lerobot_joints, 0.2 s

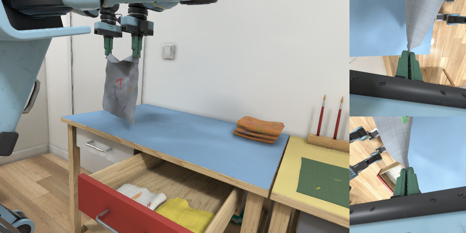R joints 127 27 -87 106 105 -96 0, 436 -83 1086, 1 -1 -100, 98 -18 1, 2. L joints 134 35 -98 100 108 -91 -37, 485 154 1089, 0 -1 -100, -98 19 0, 3. Torso joints 442. Base. Camera -122 -685 1058, 79 57 -23, 60 -79 9
{"right_j1.pos": 127.2, "right_j2.pos": 27.0, "right_j3.pos": -87.1, "right_j4.pos": 105.8, "right_j5.pos": 104.8, "right_j6.pos": -95.8, "right_j7.pos": 0.0, "right_grip.pos": 2, "left_j1.pos": 134.1, "left_j2.pos": 34.9, "left_j3.pos": -98.1, "left_j4.pos": 99.7, "left_j5.pos": 108.1, "left_j6.pos": -91.2, "left_j7.pos": -36.9, "left_grip.pos": 3, "t1.pos": 441.7, "forward.pos": 0.0, "left.pos": 0.0, "turn_left.pos": 0.0}

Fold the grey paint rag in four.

{"right_j1.pos": 127.2, "right_j2.pos": 27.1, "right_j3.pos": -87.1, "right_j4.pos": 105.8, "right_j5.pos": 104.8, "right_j6.pos": -95.7, "right_j7.pos": 0.0, "right_grip.pos": 0, "left_j1.pos": 134.1, "left_j2.pos": 35.0, "left_j3.pos": -98.1, "left_j4.pos": 99.8, "left_j5.pos": 108.1, "left_j6.pos": -91.2, "left_j7.pos": -36.9, "left_grip.pos": 5, "t1.pos": 441.7, "forward.pos": 0.0, "left.pos": 0.0, "turn_left.pos": 0.0}
